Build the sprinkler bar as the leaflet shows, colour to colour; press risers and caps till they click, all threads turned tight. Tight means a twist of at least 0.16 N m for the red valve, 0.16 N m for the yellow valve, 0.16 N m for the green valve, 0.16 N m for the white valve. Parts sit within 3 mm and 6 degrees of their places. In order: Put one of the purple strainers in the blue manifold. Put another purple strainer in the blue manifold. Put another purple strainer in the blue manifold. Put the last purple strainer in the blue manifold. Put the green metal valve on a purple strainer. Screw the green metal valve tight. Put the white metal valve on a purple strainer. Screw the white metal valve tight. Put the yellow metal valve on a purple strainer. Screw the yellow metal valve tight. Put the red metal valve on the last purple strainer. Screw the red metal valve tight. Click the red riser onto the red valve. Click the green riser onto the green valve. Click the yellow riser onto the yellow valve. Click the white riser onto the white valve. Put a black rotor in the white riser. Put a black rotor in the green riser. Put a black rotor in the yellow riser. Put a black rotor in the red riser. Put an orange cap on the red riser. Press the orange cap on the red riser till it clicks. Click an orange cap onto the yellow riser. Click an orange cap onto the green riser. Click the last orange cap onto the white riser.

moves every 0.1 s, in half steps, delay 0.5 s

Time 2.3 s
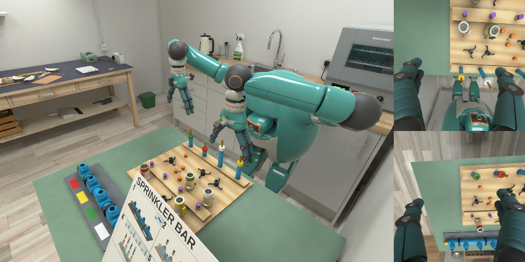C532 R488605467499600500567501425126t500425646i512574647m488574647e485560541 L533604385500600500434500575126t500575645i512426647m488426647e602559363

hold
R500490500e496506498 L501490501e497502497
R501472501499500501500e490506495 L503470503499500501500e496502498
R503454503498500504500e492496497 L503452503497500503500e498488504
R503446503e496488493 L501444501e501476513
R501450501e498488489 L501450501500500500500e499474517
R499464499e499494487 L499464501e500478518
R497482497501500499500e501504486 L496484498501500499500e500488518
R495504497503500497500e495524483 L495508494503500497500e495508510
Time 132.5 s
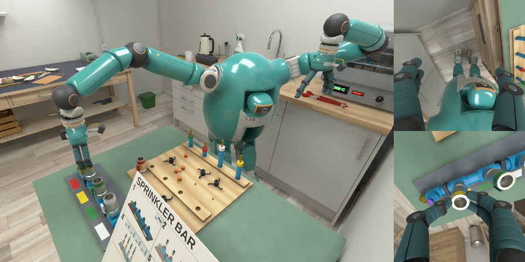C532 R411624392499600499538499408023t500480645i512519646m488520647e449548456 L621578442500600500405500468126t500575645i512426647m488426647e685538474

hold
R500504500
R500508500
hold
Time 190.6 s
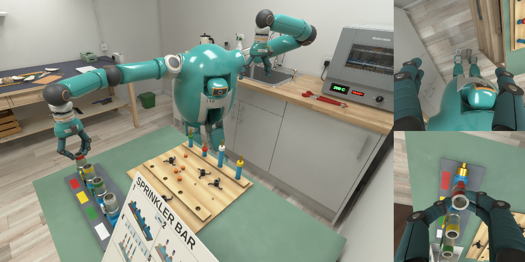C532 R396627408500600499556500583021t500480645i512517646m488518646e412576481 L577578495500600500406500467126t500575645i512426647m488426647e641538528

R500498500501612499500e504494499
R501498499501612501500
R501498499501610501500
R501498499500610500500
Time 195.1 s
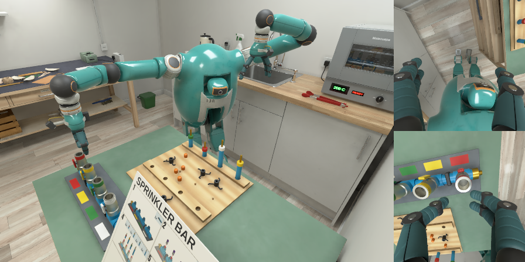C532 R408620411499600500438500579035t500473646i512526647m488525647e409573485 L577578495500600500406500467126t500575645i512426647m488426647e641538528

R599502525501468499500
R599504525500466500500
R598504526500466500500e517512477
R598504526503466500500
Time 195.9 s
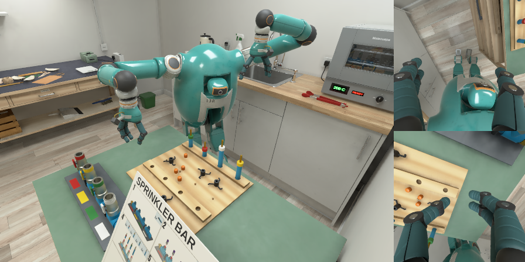C532 R449620422497600500409498541033t500474646i512525647m488525647e409574485 L577578495500600500406500467126t500575645i512426647m488426647e641538528

R598510526500468500500e548502458
R598514526501468499500e554504458
R598514526501466499500e558500460
R598516526500466500500e565506459
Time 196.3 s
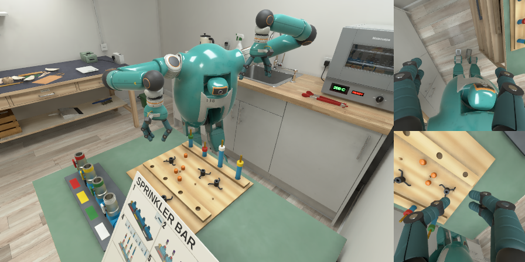C532 R473622429496600500401496512033t500474646i512525647m488525647e418579475 L577578495500600500406500467126t500575645i512426647m488426647e641538529

R595522526500468500500e569518460
R586528522500472500500
R571528517500476500500
R549532513500482500500
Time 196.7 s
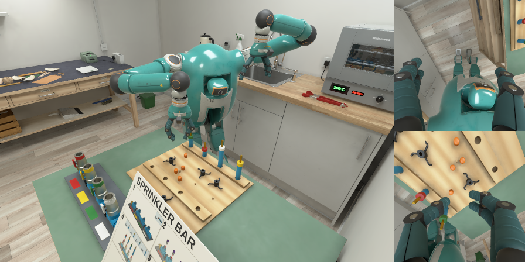C532 R495624435496600500401496487033t500474646i512525647m488525647e430579466 L577578495500600500406500467126t500575645i512426647m488426647e641538528

R528530507500490500500
R510518502
hold
hold
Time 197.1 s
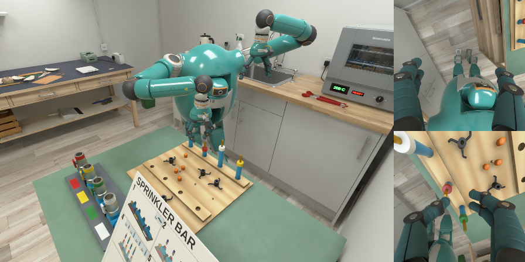C532 R514630440495600499406495465033t500474646i512525647m488525647e445584458 L577578495500600500406500467126t500575645i512426647m488426647e641538528

hold
R503522500
R503542500497500500500
R500546500
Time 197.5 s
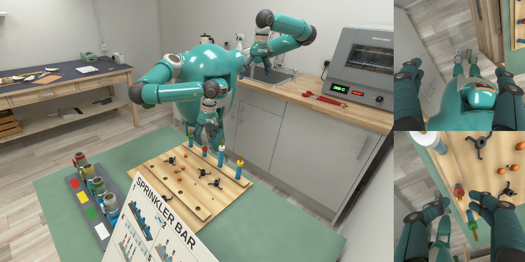C532 R517634441495600498408495461033t500474646i512525647m488525647e448586457 L577578495500600500406500467126t500575645i512426647m488426647e641538528

R500536500t500505500i500496500m500495500
R500520500i500495500
R500508500t500505500i500495500m500495500
Rt500505500i500495500m500495500
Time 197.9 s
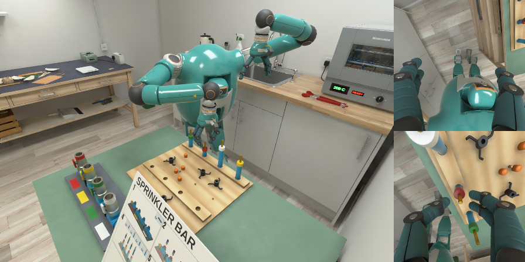C532 R518639441495600498408495461033t500474646i512525647m488525647e448589458 L577578495500600500406500467126t500575645i512426647m488426647e641538528

R500502500t500505500i500495500m500495500
Rt500501500i500499500m500499500
Rt500507497i500495498m500495498
Rt500512494i500491496m500490496
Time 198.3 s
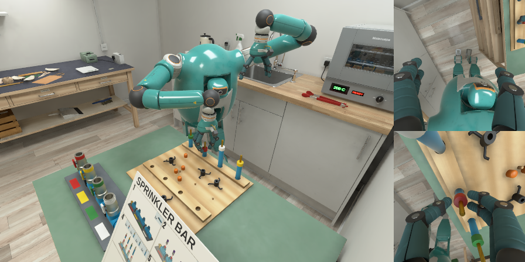C532 R518644441495600497408495461025t500478646i512521647m488521647e447591458 L577578495500600500406500467126t500575645i512426647m488426647e641538528

Rt500516493i500488495m500487495
Ri500489496
hold
R497496500
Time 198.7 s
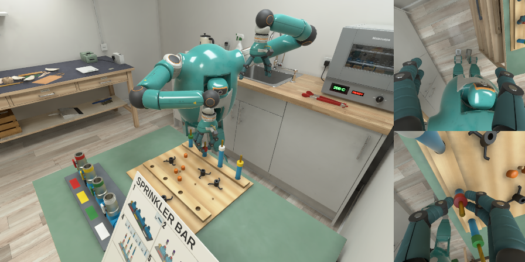C532 R518644441495600497408495461019t500482646i512518647m488518647e447591458 L577578495500600500406500467126t500575645i512426647m488426647e641538528

R490476498
R476456494
R446452487
R416460481
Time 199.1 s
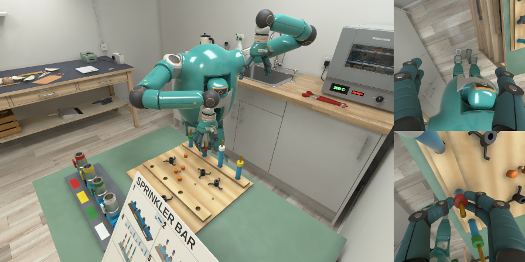C532 R518644441495600497408495461015t500484644i512516646m488517646e447591458 L577578495500600500406500467126t500575645i512426647m488426647e641538528

R399464477
R398468475
R399470477500498500500e430458548
R399470477e437456550
